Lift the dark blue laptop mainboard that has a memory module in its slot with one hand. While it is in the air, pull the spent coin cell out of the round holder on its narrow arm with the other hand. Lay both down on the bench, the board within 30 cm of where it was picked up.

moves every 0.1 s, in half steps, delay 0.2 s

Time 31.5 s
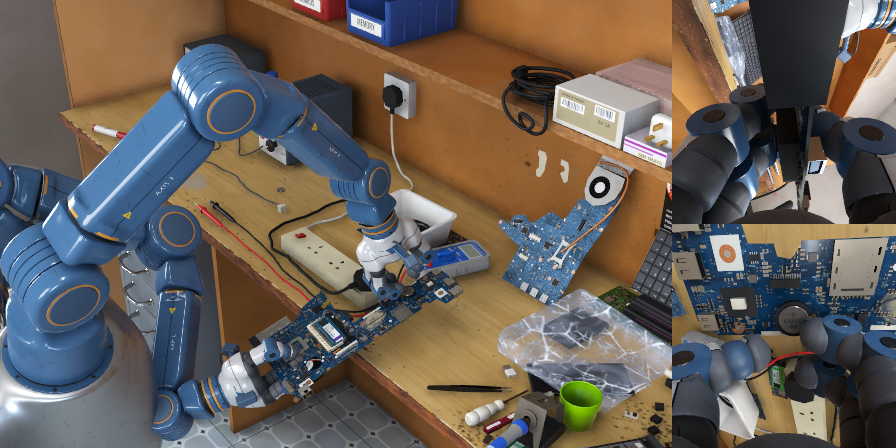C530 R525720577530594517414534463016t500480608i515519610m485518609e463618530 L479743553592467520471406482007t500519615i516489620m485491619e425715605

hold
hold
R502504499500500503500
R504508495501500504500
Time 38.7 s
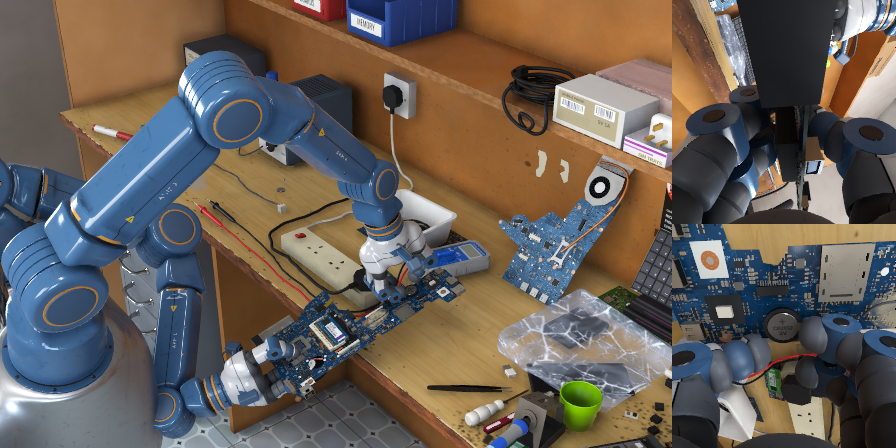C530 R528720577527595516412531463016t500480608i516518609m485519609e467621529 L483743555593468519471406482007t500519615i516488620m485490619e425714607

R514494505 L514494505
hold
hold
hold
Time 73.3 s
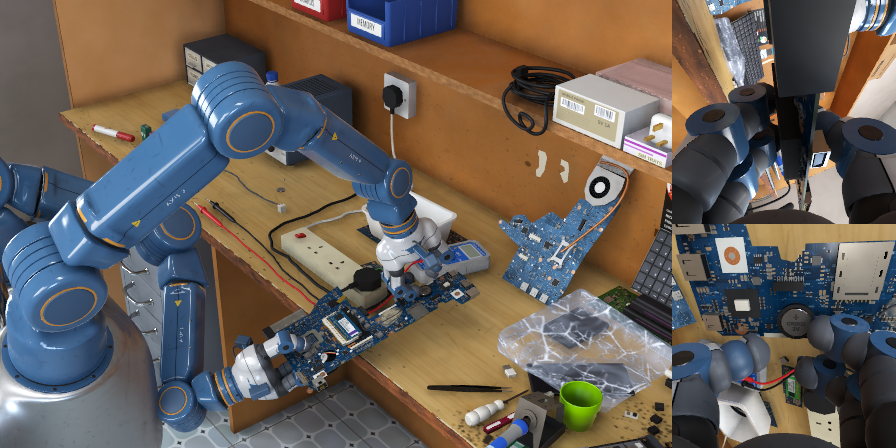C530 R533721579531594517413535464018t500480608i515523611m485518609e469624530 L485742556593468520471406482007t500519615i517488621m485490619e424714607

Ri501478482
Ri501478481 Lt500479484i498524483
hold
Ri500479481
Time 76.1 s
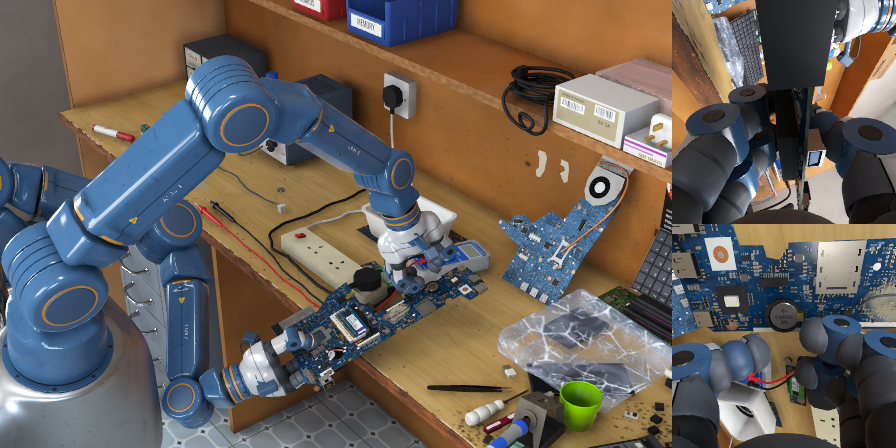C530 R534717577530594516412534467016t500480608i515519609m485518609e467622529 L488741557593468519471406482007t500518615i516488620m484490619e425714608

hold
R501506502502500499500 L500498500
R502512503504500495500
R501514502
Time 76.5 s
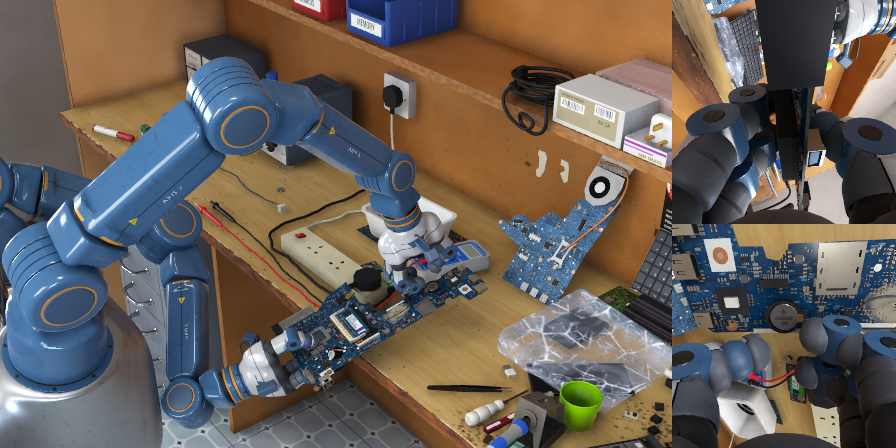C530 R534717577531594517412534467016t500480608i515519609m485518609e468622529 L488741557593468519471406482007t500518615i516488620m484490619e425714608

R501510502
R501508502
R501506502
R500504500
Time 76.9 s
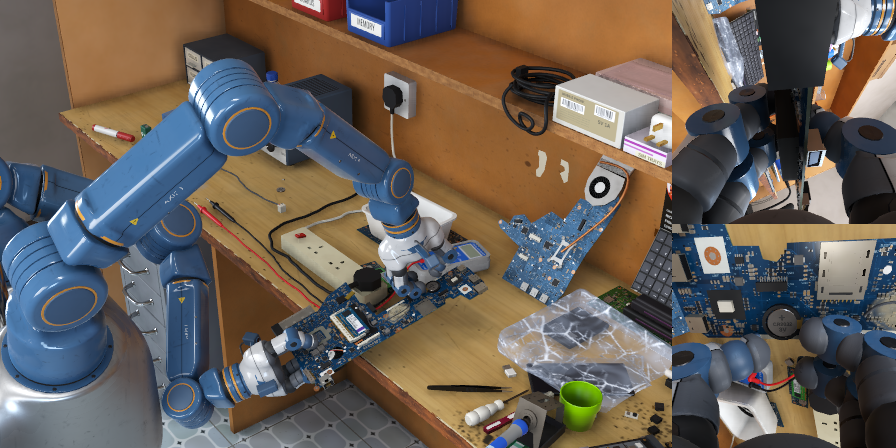C530 R535720578532593518413537467016t500480608i515519609m485518609e468623530 L488741557593468519471406482007t500518615i516488620m484490619e425714608

R500504500
R499502498 Li500524483m499522484
hold
hold
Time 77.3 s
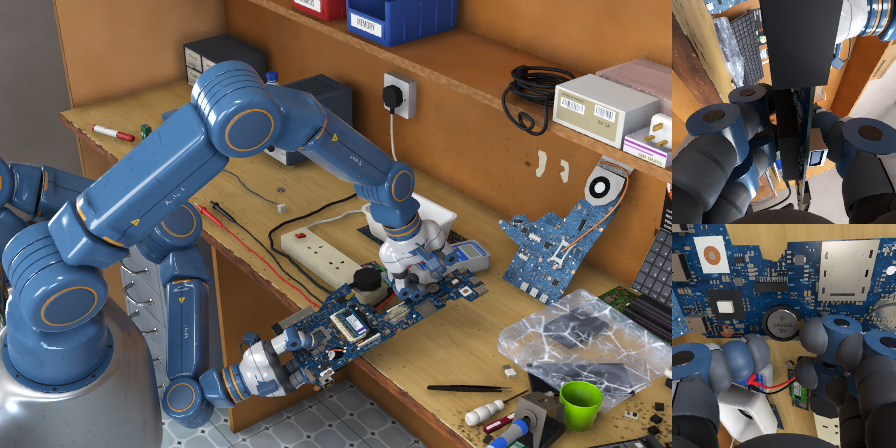C530 R535721578532593518413537467016t500480608i515519609m485518609e469624531 L488741557593468519471406482007t500518615i516488620m485490619e425714608

hold
R499490498500500503500
R496484498
R499486498500500503500
hold
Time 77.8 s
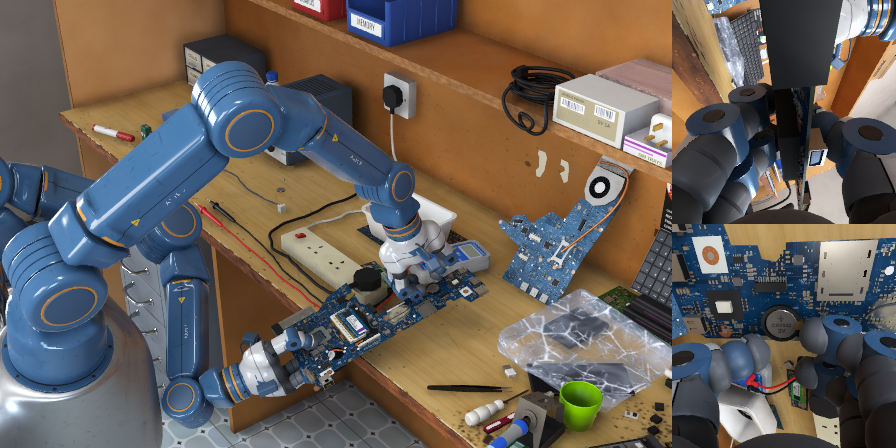C530 R535720578531593518412536467016t500480608i515519609m485518609e468623530 L488741557593468519471406482007t500518615i517488620m484490619e425713608

R503502500
R501508502
R501508502
R501506502
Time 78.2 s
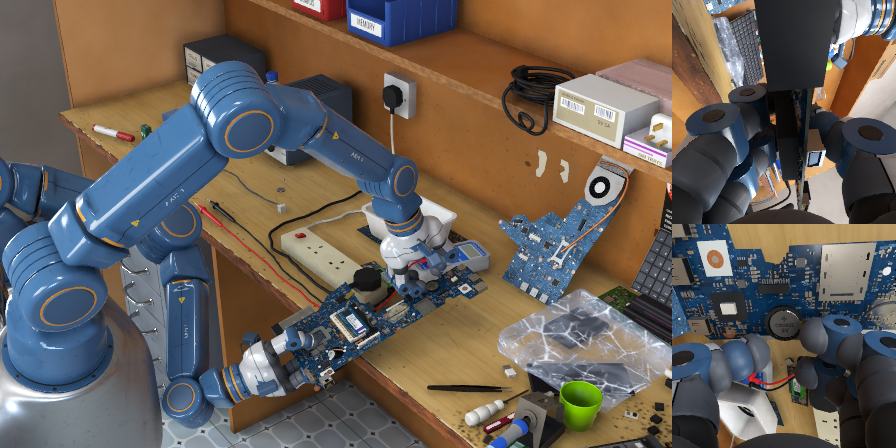C530 R535720578530594517412535467016t500480608i515519609m485518609e469624530 L488741557593468519471406482007t500518615i517488620m484490619e425714608

R500504500
hold
hold
hold
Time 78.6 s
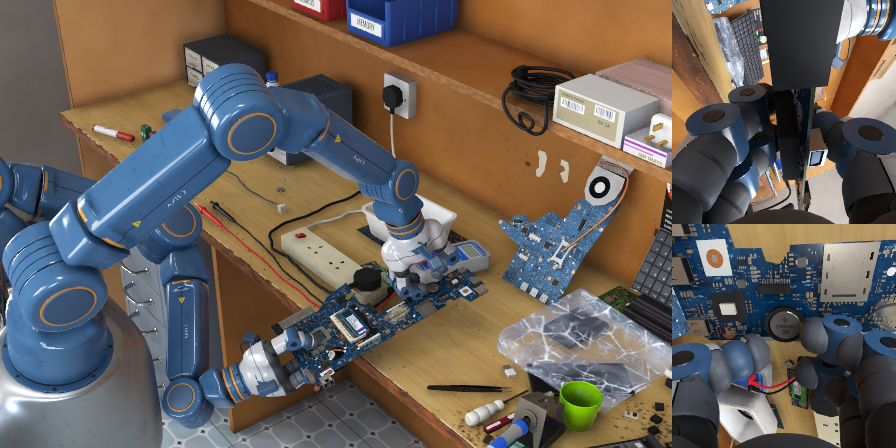C530 R536721578530594517412535467016t500480608i515519609m485518609e469624530 L488741557593468519471406482007t500518615i517488620m484490619e425714608

R501498502
R504498502
R504498502
R504498502i501500500
R503498500
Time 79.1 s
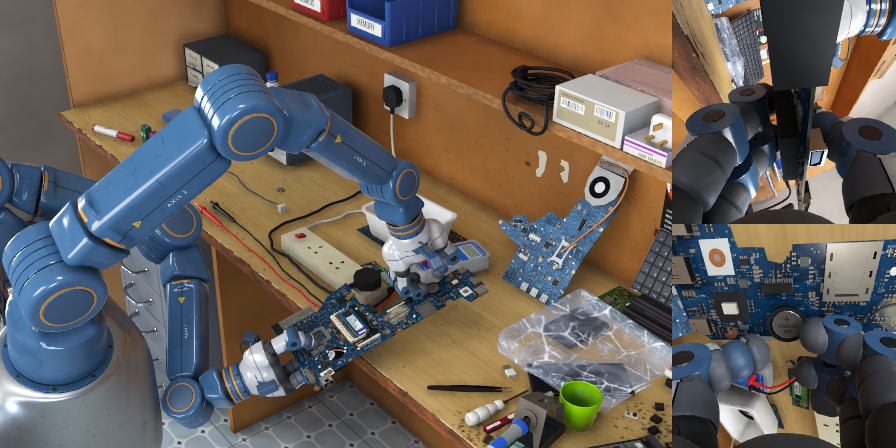C530 R536721578530594517412535467016t500480608i515519609m485518609e470625530 L488741557593468519471406482007t500518615i517488620m484490619e425714608

hold
hold
R498490497
R495482496t500497500i500503500m500503500
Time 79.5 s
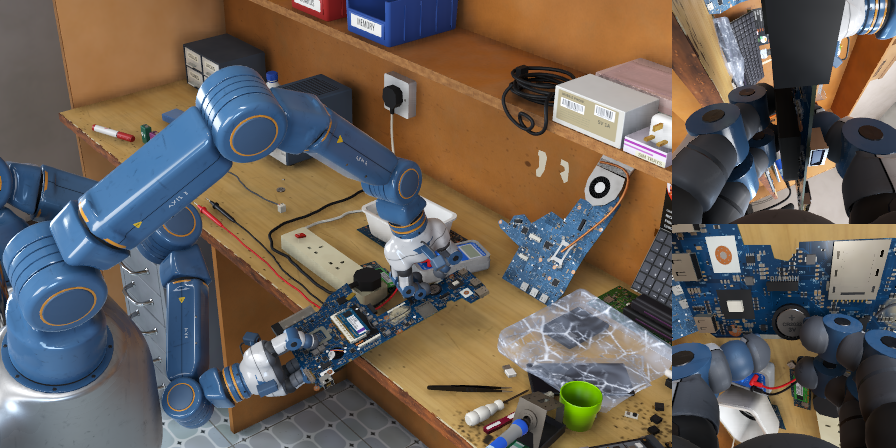C530 R537721579530594517412534467016t500480608i516519609m485518609e470625530 L488741557593468519471406482007t500519615i516488620m484490619e425713608

R491474494502498503500t500492500i500509500m500509500
R489474491506496508500t500486500i499514500m500514500
R489486485510494517500t500486501i499515501m500515501
R488498484515492524500e524522444
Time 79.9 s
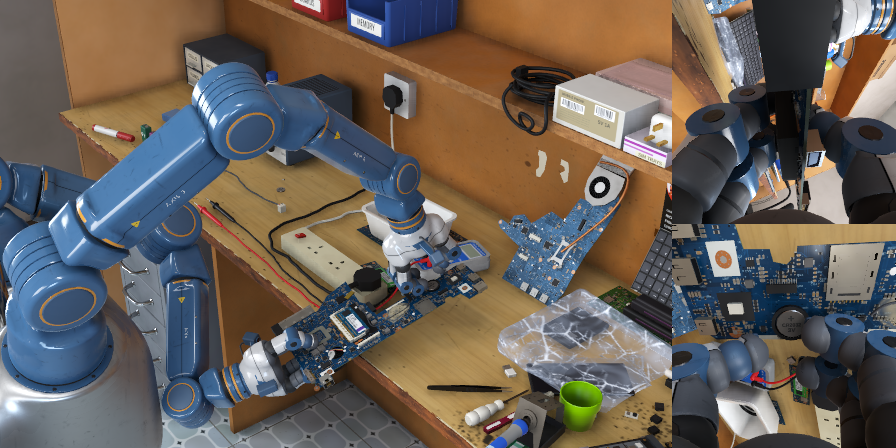C530 R536716578529594519412533467024t500476608i516523609m485522609e469623526 L488741557593468519471406482007t500518615i517488620m484490619e425713608

R490500483515490524500e526530440
R491500484514490522500t500497500i500503500e523532446
R491500487511492519500e522532455
R490502490512494516500e520534456
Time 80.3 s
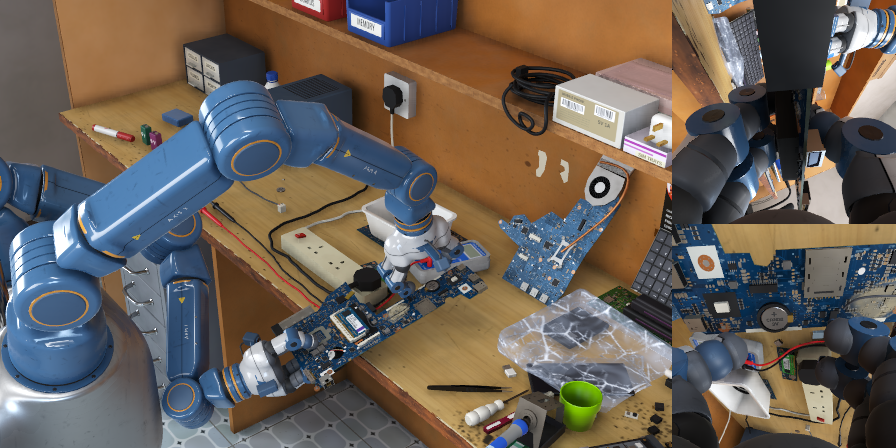C530 R533716574511595529409522464048t500464609i515535610m485534610e474628515 L488741557593468519471406482007t500518615i517488620m484490619e425714608

R493502490511494515500e517534458
R493500490507496513500e516534464
R495500494505496511500e512530472
R496500495506498508500e508522480
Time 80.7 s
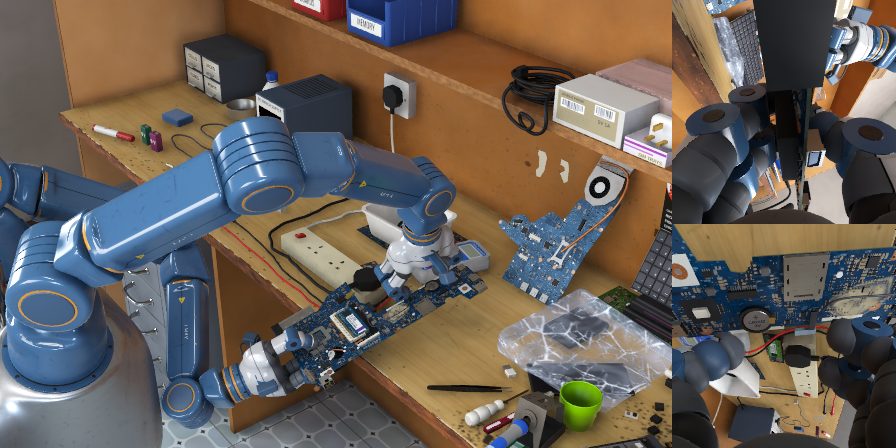C530 R532716572498593537409514461050t500463609i515535610m485535610e478636506 L488741557593468519471406482007t500518615i517488620m484490619e425713608

R498500497
hold
hold
hold
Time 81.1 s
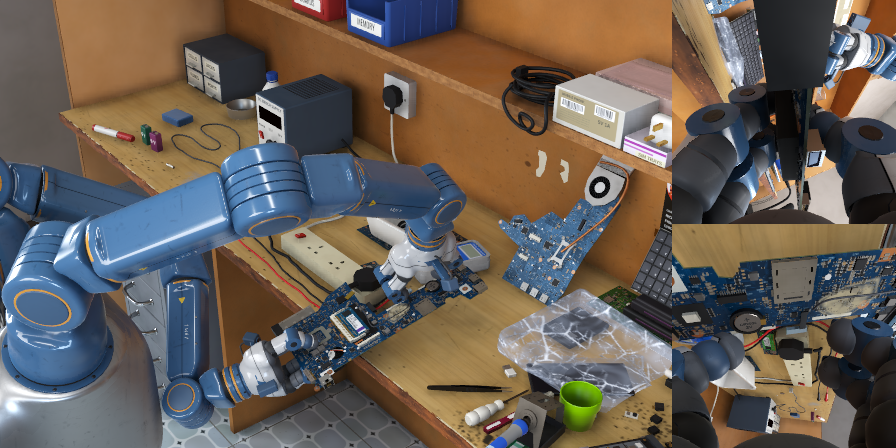C530 R531716571493592539409511460050t500463609i515535610m485535610e479638503 L488741557593468519471406482007t500518615i517488620m484490619e425714608

R500508503503500493500
R499514508505502486500e498502484
R497514507e501508484
R500510503e504512492
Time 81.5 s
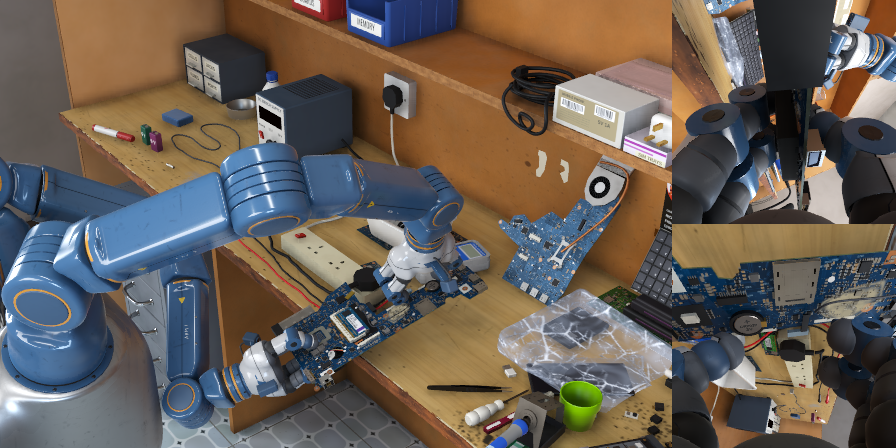C530 R531718572498591541409516461050t500463609i515535610m485535610e479639502 L488741557593468519471406482007t500518615i517488620m484490619e425714608

R503510500e505514494
R501508502e505514494
R500506500e504512495
R500504500e504510495
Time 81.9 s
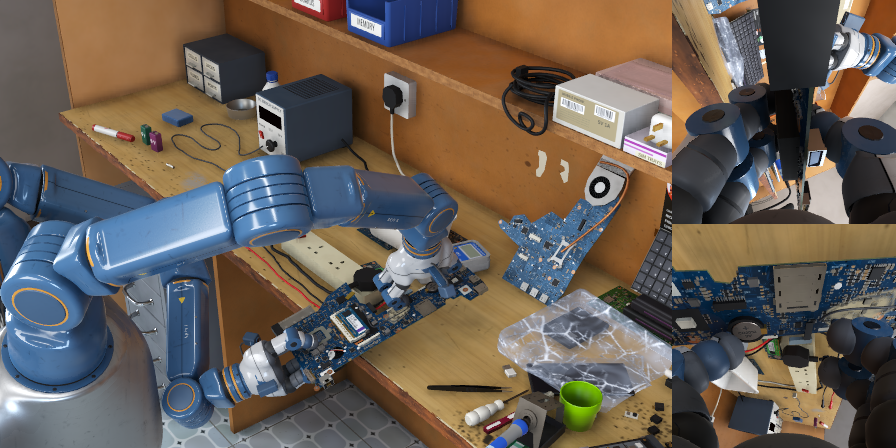C530 R531720572499591541409517461050t500463609i515535610m485535610e480641500 L488741557593468519471406482007t500518615i517488620m484490619e425713608

R500502500e502506496
Re500502500
hold
hold
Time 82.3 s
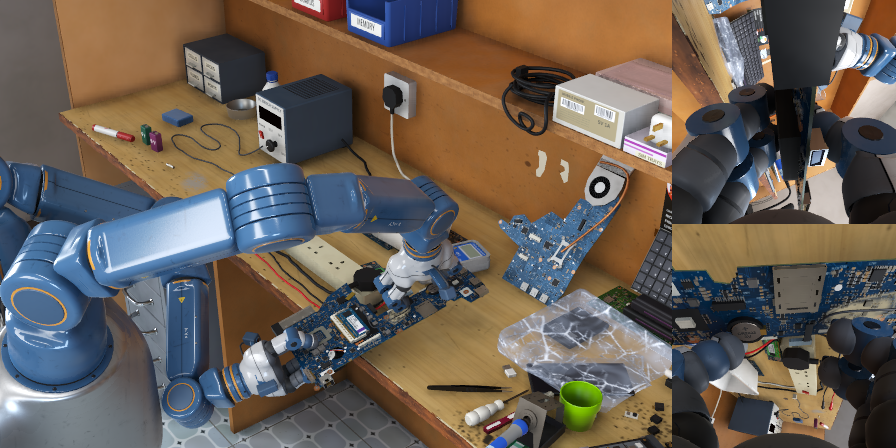C530 R532721572499591541409517461050t500463609i515535610m485535610e480643500 L488741557593468519471406482007t500519615i516488620m484490619e425714608

R497500500
R496504498
R496504498e502510489
R494504499e503512488
hold
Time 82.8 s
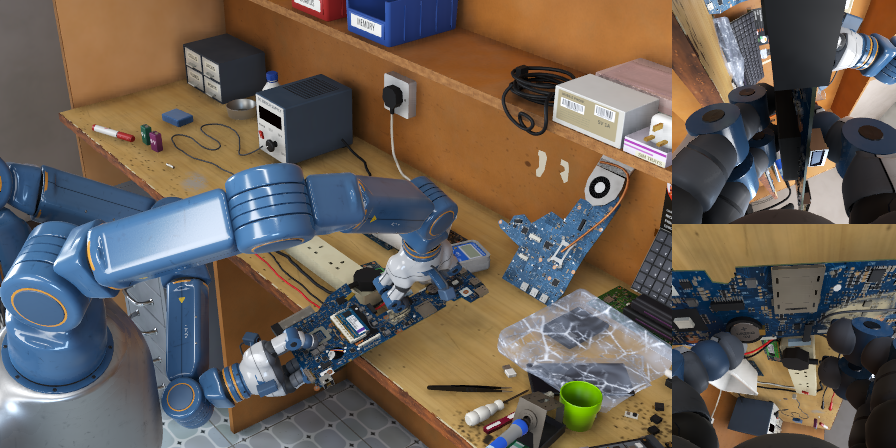C530 R531721572499591541409517461050t500463609i515535610m485535610e481644499 L488741557593468519471406482007t500519615i516488620m484490619e425714608

hold
R497500500
hold
hold
R496498498t500502499
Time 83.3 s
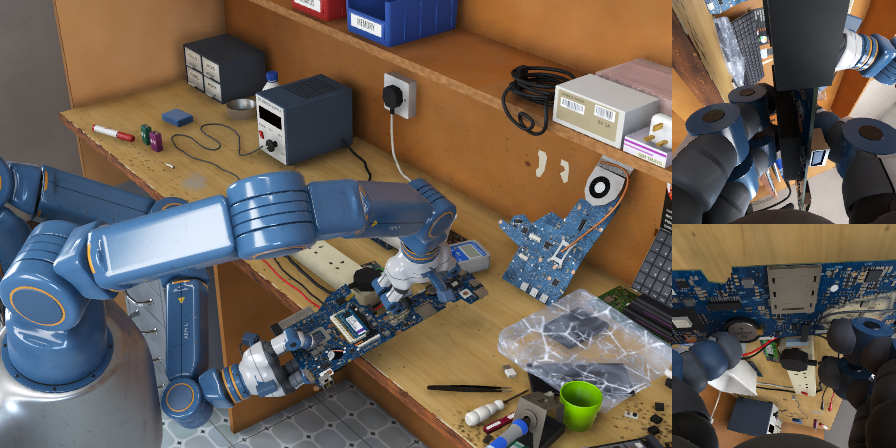C530 R531722572499591541409517461051t500461609i515535610m485535610e481644498 L488741557593468519472406482007t500519615i516488620m484490619e425714608

R493494497t500503499
R493492497
R496492498t500504499
R496492498t500505499
R496492498
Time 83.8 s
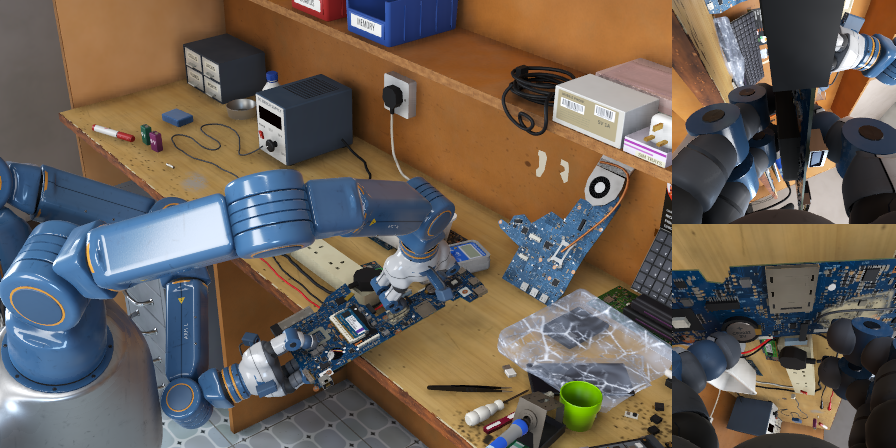C530 R530721572499591541409517461052t500461609i515535610m485535610e480643497 L488741557593468519471406482007t500518615i516488620m484490619e425714608

R496494498t500505499
R496494498 Lt500480486i501524483
Rt500505499
hold
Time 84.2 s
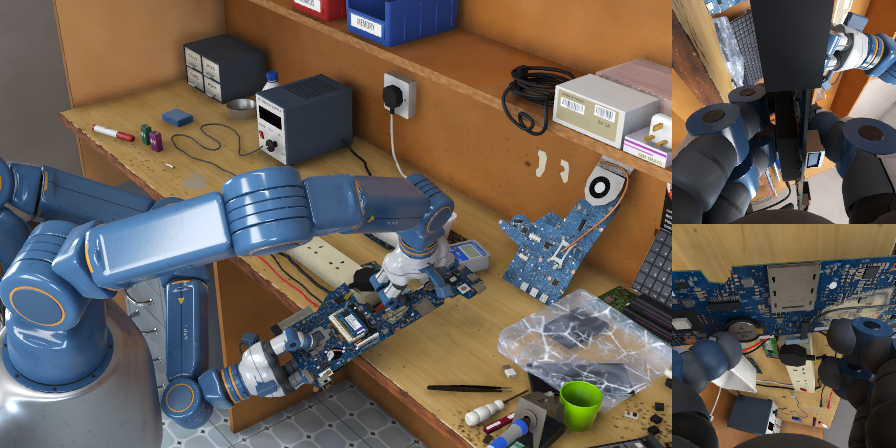C530 R530719571500591541409517461051t500462609i515535610m485535610e480642497 L487741557593468519471406482007t500518615i516488620m484490619e425714608

R496500498
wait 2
R496498498t500505498
R496494498
R493492497
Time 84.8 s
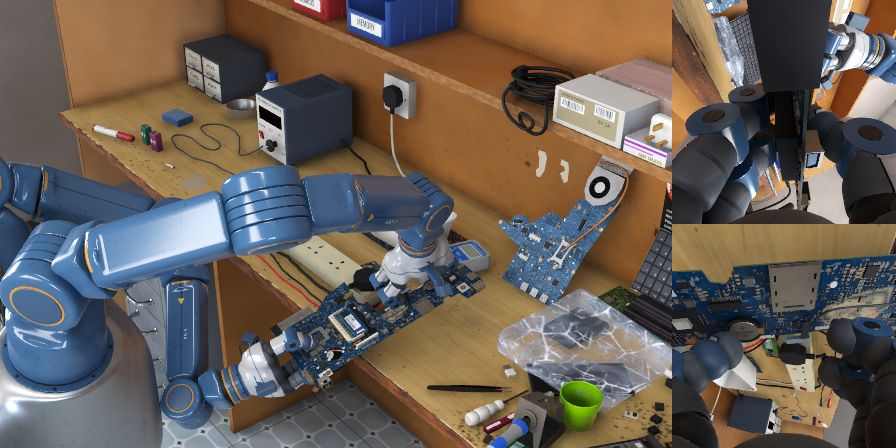C530 R530719571500591542409517461051t500462609i515535610m485535610e479642497 L487741557593468519471406482007t500518615i517488620m484490619e425714608

R493492497t500505498
hold
hold
Rt500505499
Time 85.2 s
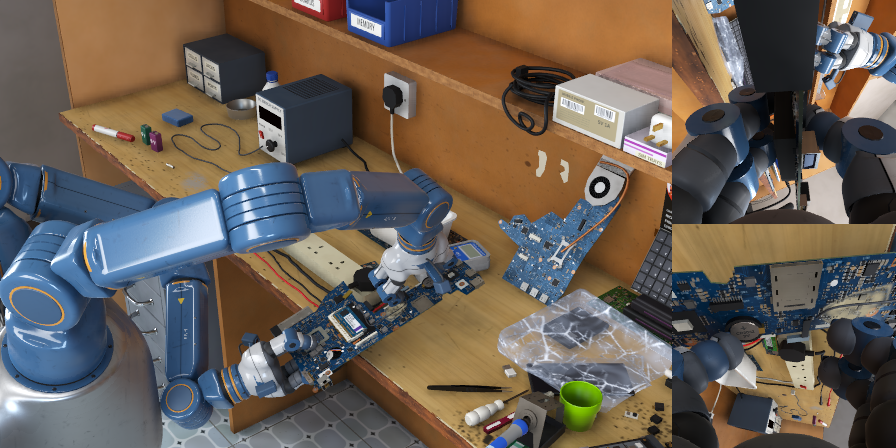C530 R530717571500591542409517461050t500463608i515535610m485535610e479641497 L487741556593468519471406482007t500518615i517488620m484490619e425714608

hold
R496502498502500499500
R497508500505500489500
R497514500506500481500
R497516500509500479500e489494478 Lm499523483
R496514498509500479500e491500474
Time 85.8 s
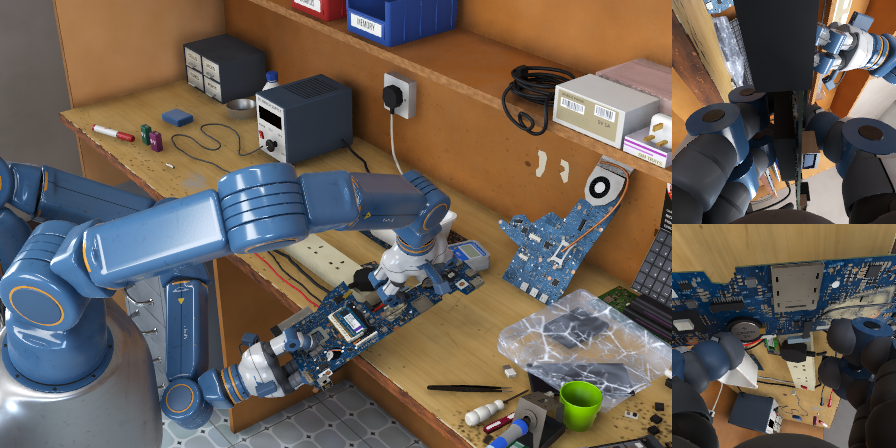C530 R530718571505590544411524462050t500463609i515535610m485535610e478640495 L487741556593468519471406482007t500518615i517488620m484490619e425714608

R499506498507502483500t500501500e492496481
R500500500505502486500t500497500
R498500501t500496501
R500500500500500497500
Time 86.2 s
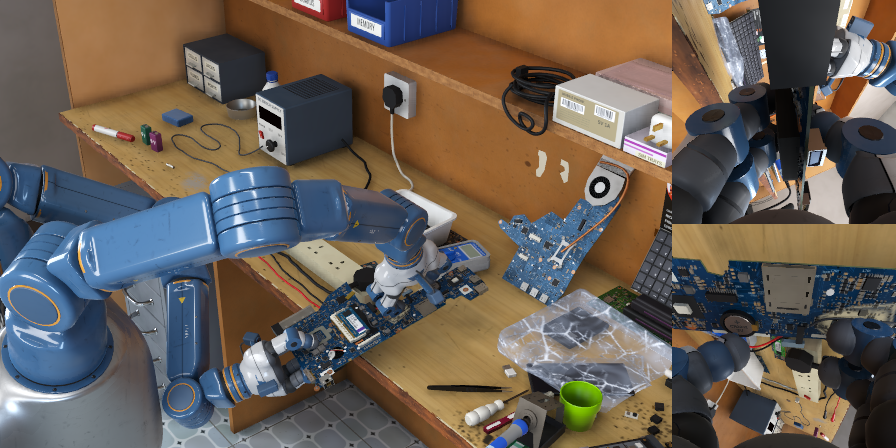C530 R529721571518586549415538464046t500467608i515535610m485535610e476639491 L488741557593468519471406482007t500519615i517488620m484490619e425714608

hold
hold
R501494502497500510500i501501501
R504492502493498517500
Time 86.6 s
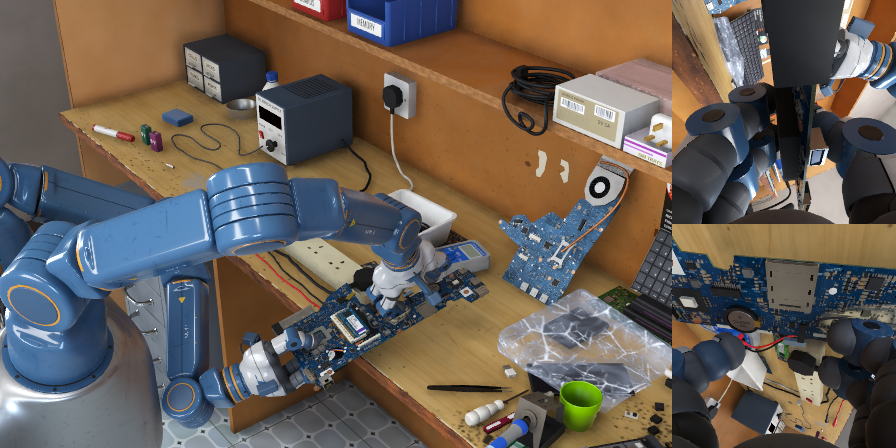C530 R529721571520585549416540464049t500463609i515535610m485535610e476638491 L488741557593468519471406482007t500519615i517488620m484490619e425714608

R506490501492498520500
R504490502491500521500
R504492502492500520500i500499499
R504494502494500516500i500499499
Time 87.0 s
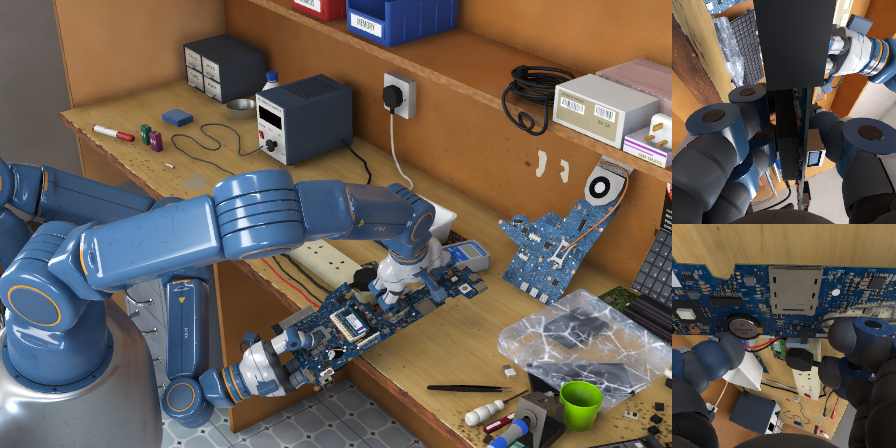C530 R530719571508589545412527462050t500463609i515536611m485535610e479642494 L488741557593468519471406482007t500519615i517488620m484490619e425714608

R502496499496500508500
hold
hold
hold
